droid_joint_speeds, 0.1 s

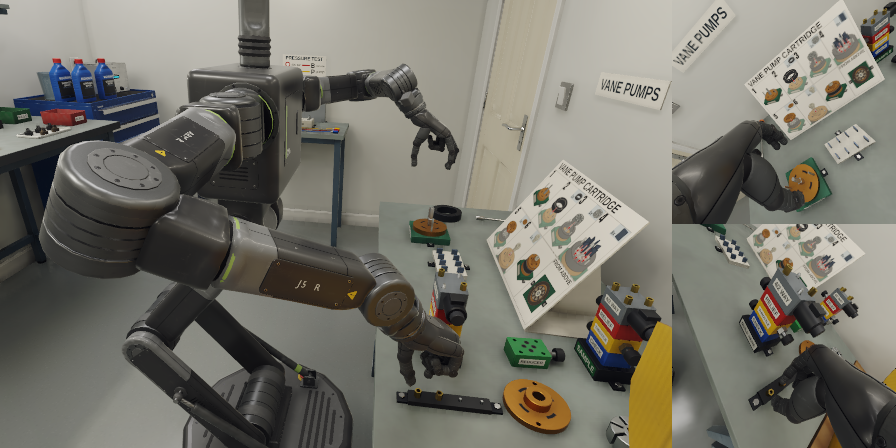R joints 92 93 -119 117 79 -28 -6, 352 -377 58, 0 0 -100, 86 51 0, 9, tips 15 30 125, 15 64 126, 6 44 74, -10 40 66, -21 39 60. L joints 93 58 -82 132 62 -85 73, 413 189 247, 0 0 -100, -100 2 0, 72, tips 15 -3 125, 23 -90 126, 6 -91 126, -10 -40 66, -22 -39 59. Torso joints 316. Base. Camera 245 -865 530, -7 91 -41, 99 9 4

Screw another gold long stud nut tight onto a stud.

[-0.02, -0.03, -0.02, -0.03, -0.01, 0.04, 0.01, 0.90, 0.000, 0.000, 0.000, 0.000, 0.000, 0.000, 0.000, 0.000, 0.000, 0.000, 0.000, 0.000, 0.000, 0.000, 0.000, 0.00, 0.00, 0.00, 0.00, 0.00, 0.00, 0.00, 0.24, 0.000, 0.000, 0.000, 0.000, 0.000, 0.000, 0.000, 0.000, 0.000, 0.000, 0.000, 0.000, 0.000, 0.000, 0.000, 0.000, 0.000, 0.000, 0.00]
